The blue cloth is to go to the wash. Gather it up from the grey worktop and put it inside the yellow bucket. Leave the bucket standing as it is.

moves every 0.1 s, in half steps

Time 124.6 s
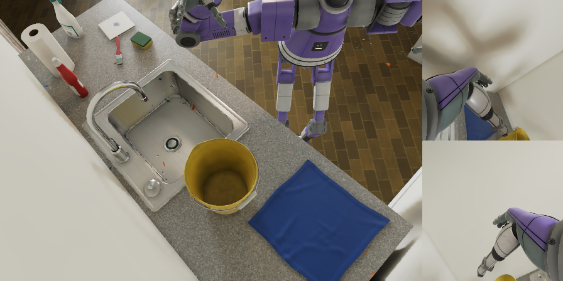C562 R480628401522517404410466473096t515488623i521606624m504606625r487607622e456695468 L617651370412522457454483587096t515512623i521394624m504394625r487393622e704680436

hold
R503506488496496501500
R506514469491492502500
R512526444487486506500
R520538425482482507500
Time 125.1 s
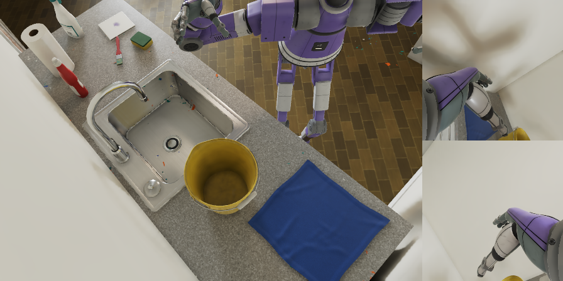C562 R482632393528511405413462470096t515488623i521606624m504606625r487607622e458700467 L617651370412522457453483587096t515512623i521394624m504394625r487393622e704680436

R530548415482480509500
R537554412486480511500
R544558414492482512500
R548562416496484511500
R550564419500486513500
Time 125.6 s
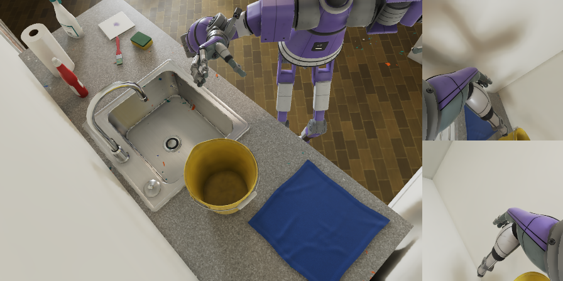C562 R493646370543506410423450460096t515488623i521606624m504606625r487607622e460709467 L617651370412522457453483587096t515512623i521394624m504394625r487393622e704680436

R551562423506488513500e490470485
R554562426510492513500e482448481
R558562428513494513500e479418473
R549552443513494510500e479398481
R531538462512496508500e487408487
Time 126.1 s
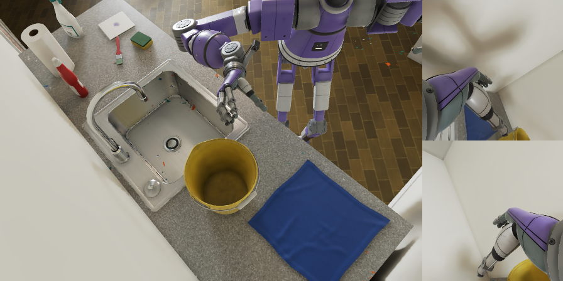C562 R507662353548520414432447450096t515488623i521606624m504606625r487607622e456693461 L617651369412522457453483587096t515512623i521394624m504394625r487393622e704680436

R515526478509500505500e494460487
R513520482507500505500e505508471
R518520478507500505500e509536460
R521522478508498504500e510540461
R528532470512498506500
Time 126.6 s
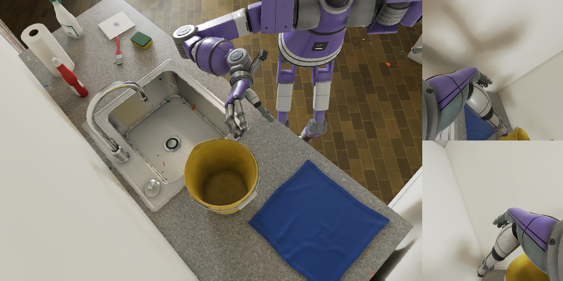C562 R512668348548527416435448446096t515488623i521606624m504606625r487607622e457694454 L617651369412522457454483587096t515512623i521394624m504394625r487393622e704680436

R542552456520498509500
R556564445526498513500
R564572439528496513500
R564572442530498512500
R562572446531498513500
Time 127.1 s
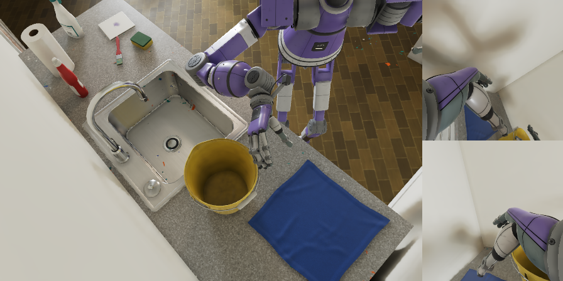C562 R527686334545552427441456432096t515488623i521606624m504606625r487607622e468708432 L617651370412522457453483587096t515512623i521394624m504394625r487393622e704680436

R560572450533498512500e550512425
R559576448533498512500e552508430
R559580448533498509500e557508434
R559582448533496509500
R554582452530496509500
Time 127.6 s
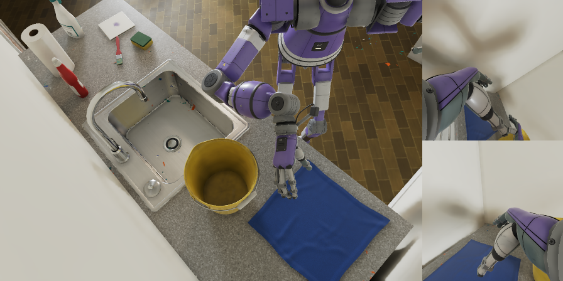C562 R542708321540575448447472420096t515488623i521606624m504606625r487607622e483711414 L617651370412522457453483587096t515512623i521394624m504394625r487393622e704680436

R551584452529496510500
R546586455527494509500
R542588456525494508500
R533584461522494508500e548502470
R525578467518494506500
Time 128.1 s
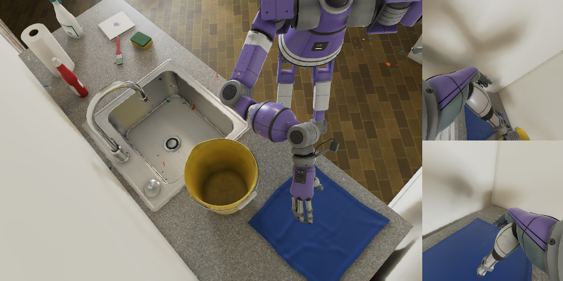C562 R553732310536588469454488412096t515488623i521606624m504606625r487607622e498713403 L617651370412522457453483587096t515512623i521394624m504394625r487393622e704680436

R514560476512496506500
R508546484508496504500
R503530490504498502500
R499514496
hold
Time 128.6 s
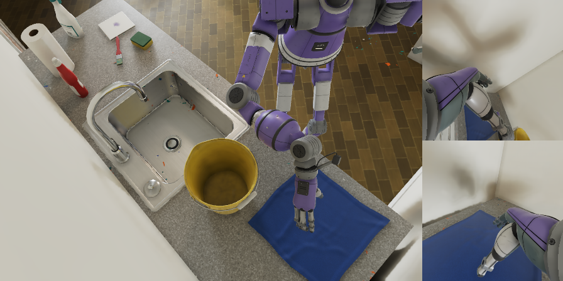C562 R555741307534591475456492410096t515488623i521606624m504606625r487607622e504714401 L617651370412522457454483587096t515512623i521394624m504394625r487393622e704680436

hold
R502512496
R507526492
R508538491
R510544490
